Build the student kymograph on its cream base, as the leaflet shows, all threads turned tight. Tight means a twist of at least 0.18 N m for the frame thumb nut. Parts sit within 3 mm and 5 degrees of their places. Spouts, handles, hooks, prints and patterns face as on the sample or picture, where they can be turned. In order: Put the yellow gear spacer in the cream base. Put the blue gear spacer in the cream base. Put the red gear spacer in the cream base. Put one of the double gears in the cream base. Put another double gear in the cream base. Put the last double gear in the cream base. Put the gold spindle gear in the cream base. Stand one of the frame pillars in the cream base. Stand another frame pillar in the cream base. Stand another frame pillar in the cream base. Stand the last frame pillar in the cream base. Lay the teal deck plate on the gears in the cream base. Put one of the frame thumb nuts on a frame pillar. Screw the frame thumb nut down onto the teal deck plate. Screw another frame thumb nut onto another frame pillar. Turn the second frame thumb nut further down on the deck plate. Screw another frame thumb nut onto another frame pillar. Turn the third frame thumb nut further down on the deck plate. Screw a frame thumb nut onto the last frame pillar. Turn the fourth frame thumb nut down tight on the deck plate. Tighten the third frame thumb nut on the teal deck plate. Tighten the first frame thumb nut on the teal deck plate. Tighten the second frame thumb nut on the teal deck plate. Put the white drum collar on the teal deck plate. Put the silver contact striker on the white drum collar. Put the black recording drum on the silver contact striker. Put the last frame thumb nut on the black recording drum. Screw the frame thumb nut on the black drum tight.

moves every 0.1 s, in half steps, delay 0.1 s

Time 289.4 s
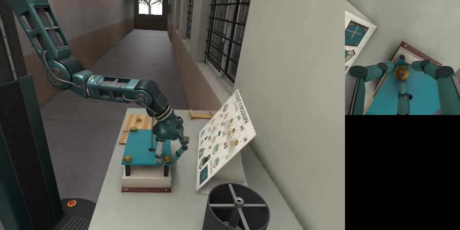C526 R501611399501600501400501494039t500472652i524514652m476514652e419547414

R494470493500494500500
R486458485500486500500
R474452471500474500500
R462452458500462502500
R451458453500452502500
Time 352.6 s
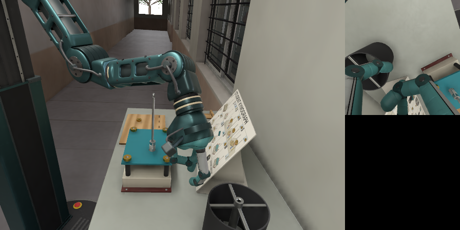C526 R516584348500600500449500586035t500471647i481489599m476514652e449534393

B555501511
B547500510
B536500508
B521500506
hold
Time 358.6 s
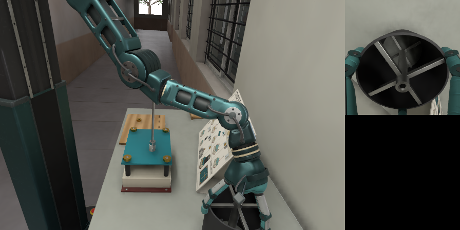C526 R546608346499600500445499584144t500421653i570540653m430541652e479533388

R502442498
R502428500500498498500i450470501m550469502
R505422503500496500500i450470501m550469502
R510422508500492500500i450470501m550469502
R516420511500486500500i450470501m550469501
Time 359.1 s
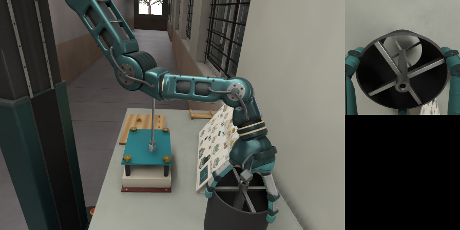C526 R548591347500600500443500582144t500421653i570540653m429541652e478535389

R521418516500482500500i450470501m550469501
R524416518500478500500i450470501m550469501
R522414522500478500500i450470501m550469501
R521416525500480500500i450470501m550469501
R521416527502484500500i450469501m550468501
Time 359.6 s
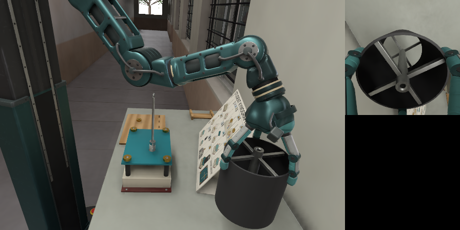C526 R553571352500600500430500571144t500421653i570540653m429541652e481532389

R520418531502486500500i450469501m550468501
R519420535500488500500i450469501m550468501
R518422541500490500500i450469501m550468501
R516422544500492500500i450469501m550468501
R515424546500492498500i450469501m550468501
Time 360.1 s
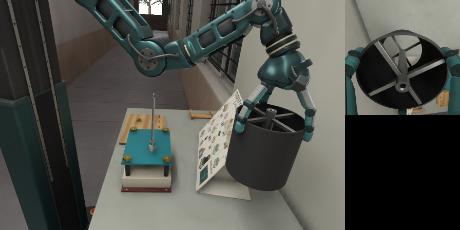C526 R559548362500600500421500562144t500421653i570540653m430541652e491524391

R513426548500490500500i451469501m550468501
R514432552502490500500i451469501m550468501
R513440559502492500500i451469501m549467501
R512448567500494500500i451469501m549467501
R511454573500494500500i451469501m549467501
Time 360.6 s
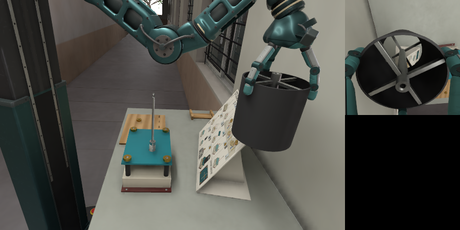C526 R563532377500600500417500555144t500421653i570540653m430541652e498517397

R510458577500492500500i451469501m549467501
R509458580500492500500i451469501m549467501
R508458578500494500500i451469501m549467501
R510458577500494500500i451469501m549467501
R510460575500494500500i451469501m549467501
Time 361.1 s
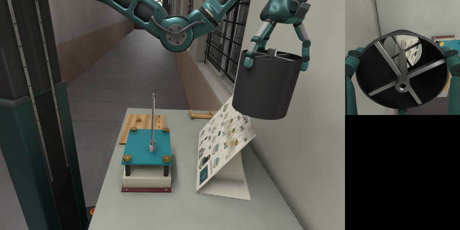C526 R566522398500600500413500550144t500421653i570540653m430541652e504511409

R509462574502494500500i451469501m549466501
R508464566502494500500i451469501m549466501
R505472550500494500500i451469501m549466501
R502480532t500539504i451469501m549466501
R499488514i452468501m549466501
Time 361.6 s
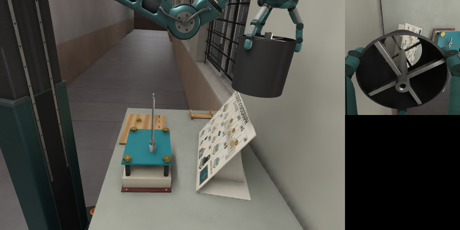C526 R568515414500600500411500545144t500421653i570540653m430541652e506505418

Ri452468501m549466501
Ri452468501m549466501
Ri452468501m549466501
Ri452468501m549466501
Ri452468501m549465501
Ri452468501m548465501
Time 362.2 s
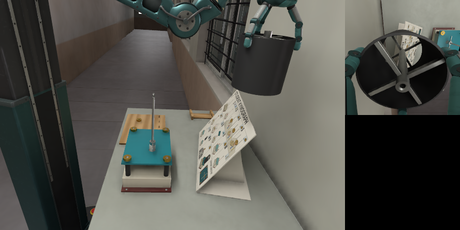C526 R568515414500600500411500546144t500421653i570540653m430541652e507504418

Ri452468501m548465501
Ri452468501m548465501
Ri452468501m548465501
R496494501i452468501m548465501
Ri453468501m548465501
Ri453468501m548465501 B500500498
Ri453468501m548465501 B499500490
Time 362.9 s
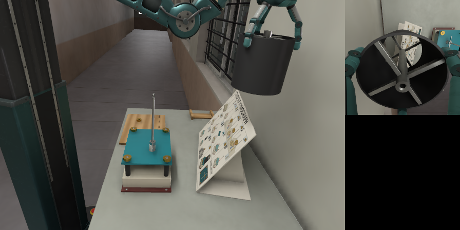C526 R568514414500600500411500546144t500421653i570540653m430541652e507504418

Ri453468501m548465501 B499500479
R497494496i453468501m548465501 B498500467
R499494494i453468501m548465501 B498500458
Ri453468501m548465501 B497500449
R497496497i453468501m548465501 B497500441
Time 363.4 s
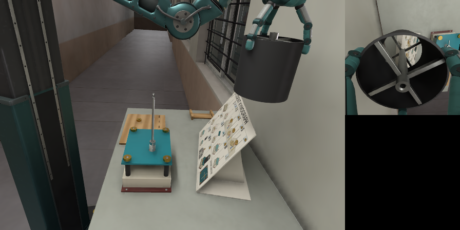C526 R566514397500600500416500555144t500421653i570540653m430541652e506504410

Ri453468501m548465501 B496500434
Ri453468501m548465501 B496500428
R497494499i454468502m548464501 B496500424
R496494497i454468502m548464501 B496500421
Ri454468502m548464501 B495500419
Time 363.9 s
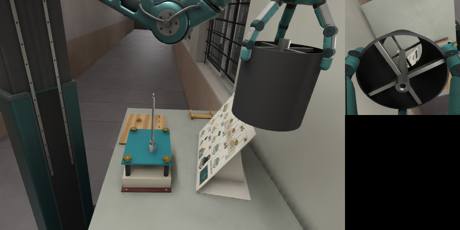C526 R554515358500600500433500575144t500421653i570540653m430541652e499504387

Ri454468502m548464501 B495500420
Ri454468502m548464501 B496500422
Ri454468502m548464501 B496500426
Ri454468502m548464501 B496500430
Rt499540504i454469502m548464501 B496500437
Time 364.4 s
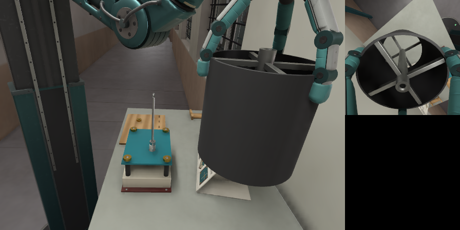C526 R526514317500600500460500592144t500421653i570540653m430541652e481504359

R499494504i454469502m548464501 B497500445
Ri455469502m548464501 B497500454
Ri455469502m548464501 B498500463
R502496504i455469502m548464501 B498500473
Ri455469502m548464501 B499500484
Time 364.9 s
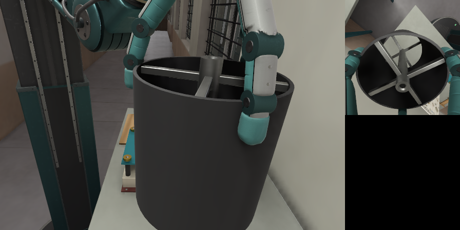C526 R508514300500600500475500597144t500421653i570540653m430541652e471504350

R502496504i455469502m548464501 B498500496
Ri455469502m548464501 B493500504
Ri455469502m548464501 B483500511
Ri455469502m548464501 B472500516
Ri455469502m548464501 B462499521
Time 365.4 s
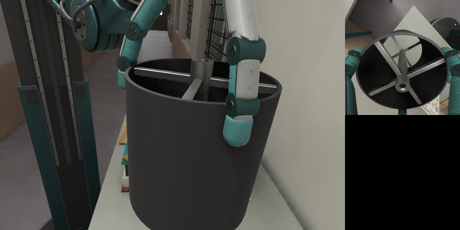C526 R507515304500600501474499597144t500421653i570540653m430541652e469504352

R493488515i455469502m548463501 B454499525
Ri456469502m547463501 B446499528
R497492505i456469502m547463501 B440498532
Ri456469502m547463501 B436498537
Ri456469502m547463501 B434498537
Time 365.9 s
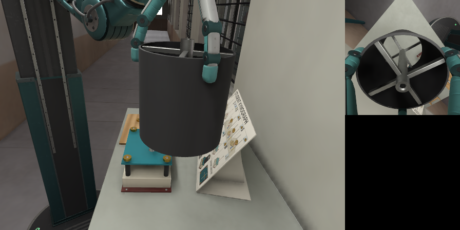C526 R505515342500600500464500593144t500421653i570540653m430541652e463504382

Ri456469502m547463501 B432498537
Ri456469502m547463501 B433498538
Ri456469502m547463501 B435498536
R499496499i456469502m547463501 B440498534
Rt499540503i456469502m547463501 B446498531
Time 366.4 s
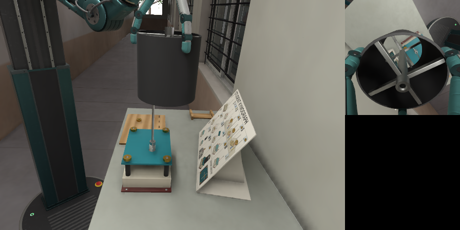C526 R495514392500600500450500587144t500421653i570540653m430541652e447504428

Rt499540503i456469502m547463501 B453499526
Ri456469502m547463501 B461499520
Ri457469502m547463501 B471499516
R500498494i457469502m547463500 B482499511
Ri457469502m547463500 B492500504
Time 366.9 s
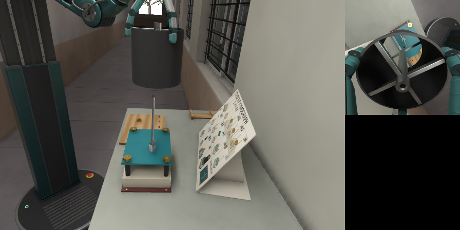C526 R488514415500600500444500583144t500421653i570540653m430541652e438504447

Ri457469503m547463501
Ri457469503m547463501
Ri457469503m547463501
Ri457469503m547463501
Ri457469503m547463501
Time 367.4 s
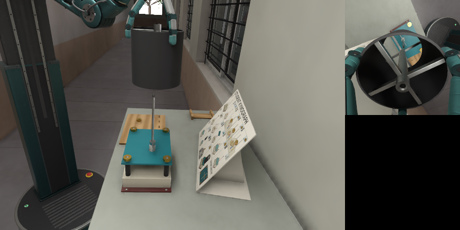C526 R489515414500600500444500583144t500421653i570540653m430541652e436504448

Ri457469503m547463501
Ri457469503m547463501
Ri457469503m547463501
Ri457469503m547463501
Ri457469503m547462501
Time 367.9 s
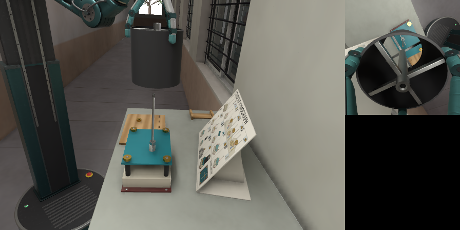C526 R488515415500600500444500583144t500421653i570540653m430541652e436504448

R496500501i458469503m547462501
R493508498i458469503m547462501
R493518495500502500500i458469503m547462501
R494522492i458469503m547462501
R494522492i458469503m547462501
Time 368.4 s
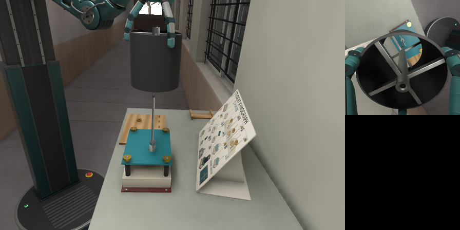C526 R488518414500600500445500583144t500421653i570540653m430541652e435506448

R493514495i458469503m547462501
R496506498i458469503m547462501
Ri458469503m546462501
Ri458469503m546462501
Ri458469503m546462501
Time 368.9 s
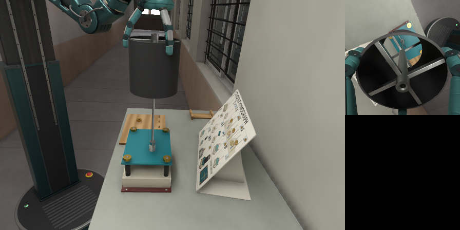C526 R487522413500600500445500583144t500421653i570540653m430541652e434509448

Ri458469503m546462501
R497500500500502500500i458469503m546462501
R497504500i458469503m546462501
R496508501i459469503m546462501
R498510501i459469503m546462501
R498512501i459469503m546462501
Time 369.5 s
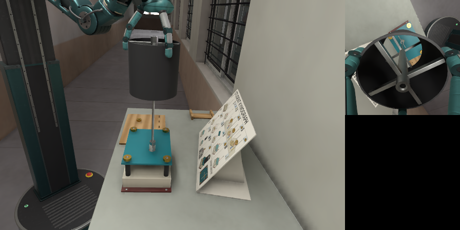C526 R487524413500600500445500584144t500421653i570540653m430541652e433510448

R498512501i459469503m546462501
R498512501i459469503m546462501
R497514500i459469503m546462501
R497512500i459469503m546462501
R497508500i459469503m546462501
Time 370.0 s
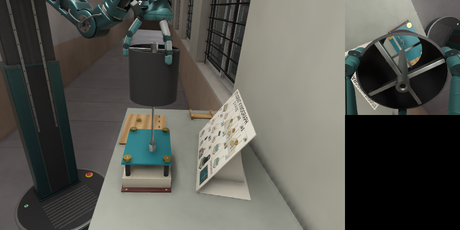C526 R487528413500600500445500584144t500421653i570540653m430541652e432513449

Ri459469503m546462501
Ri459469503m546462501
Ri459469503m546462501
Ri459469503m546462501
Ri460469503m546462501
Ri460469503m546461501
Ri460469503m546461501
R497494500i460469503m546461501
Ri460469503m546461501
Ri460469503m546461501
Ri460469503m546461501
Ri460469503m546461501
R499502498i460469503m546461501
R499516498i460469503m546461501
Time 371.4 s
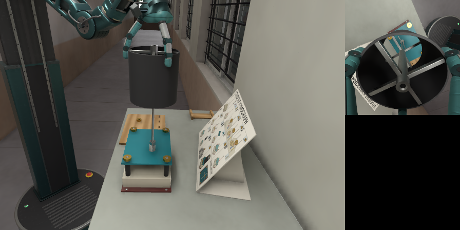C526 R487529413500600500445500584144t500421653i570540653m430541652e431514449

R497532500i460469503m546461501
R497546500i460469503m546461501
R497556500i461469503m546461501
R497556500498498501500i461469503m546461501
R497556500i461469503m546461501
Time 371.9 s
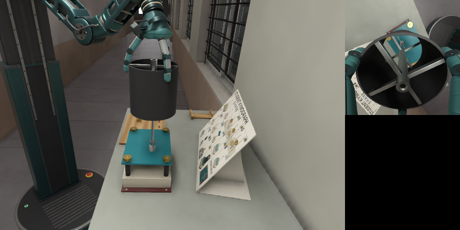C526 R487541413500600501445499584144t500421653i570540653m429541652e428519451

R497556500i461469503m546461501
R497556500498498501500i461469503m546461501
R497556500i461469503m546461501
R497558500500498500500i461469503m546461501
R496556498500498500500i461469503m546461501
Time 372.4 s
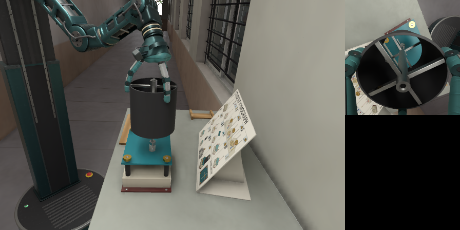C526 R487557413499600500444499583144t500421653i570540653m429541652e423526453

R496550498500498500500t499540503i461469503m546461501
R496540498t499540503i461469503m546461501
R496528498t499540503i461469503m546460501
R496518498t499540503i461469503m546460501
R496508498t499540503i461469503m546460501
